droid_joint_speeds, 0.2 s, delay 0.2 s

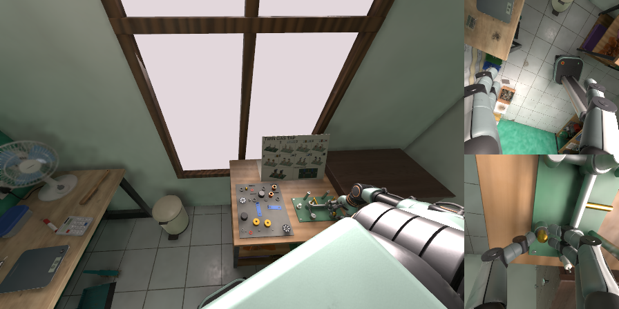R joints -34 62 61 86 -45 -25, 198 -679 56, 6 -1 -100, 98 -19 6, 18, tips 0 -18 145, 12 18 146, -12 17 146. L joints 25 81 114 -87 115 -63, 388 452 521, 1 -1 -100, 0 -100 1, 126, tips 0 75 145, 12 -74 147, -12 -74 147. Torso joints 899. Base. Head -26 46. Camera 124 -36 862, 63 -30 -72, -43 -90 0

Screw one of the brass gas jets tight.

[0.19, -0.05, -0.18, 0.02, -0.21, -2.05, 0.85, 0.000, 0.000, 0.000, 0.000, 0.000, 0.000, 0.000, 0.000, 0.000, 0.00, 0.00, 0.00, 0.00, 0.00, 0.00, 0.00, 0.000, 0.000, 0.000, 0.000, 0.000, 0.000, 0.000, 0.000, 0.000, 0.000, 0.000, 0.000, 0.00, 0.00, 0.00]
